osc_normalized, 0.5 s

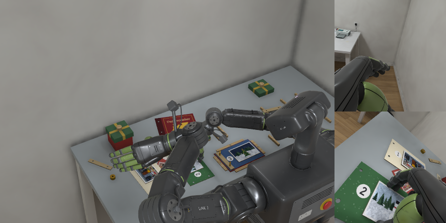R 496 72 819, 0 0 -100, 4 100 0, 67, tips 15 6 125, 24 88 126, 6 89 125, -10 40 64, -21 39 58. L 323 420 1215, 73 27 -62, 22 -96 -17, 96, tips 15 12 123, 21 -106 124, 4 -106 125, -13 -107 122, -28 -104 102. Base. Camera -649 838 2250, 66 -38 -64, -50 -87 0

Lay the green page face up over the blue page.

[0.000, -0.005, 0.016, 0.000, 0.000, 0.000, 0.10, -0.001, 0.032, 0.000, -0.002, -0.024, -0.003, 0.001, -0.026, 0.000, 0.000, 0.004, -0.014, 0.004, 0.006, -0.012, 0.000, 0.000, 0.000, 0.000, 0.000, 0.000, -1.00, 0.000, 0.000, 0.000, 0.000, 0.000, 0.000, 0.000, 0.000, 0.000, 0.000, 0.000, 0.000, 0.000, 0.000, 0.000, 0.000, 0.000, 0.000]
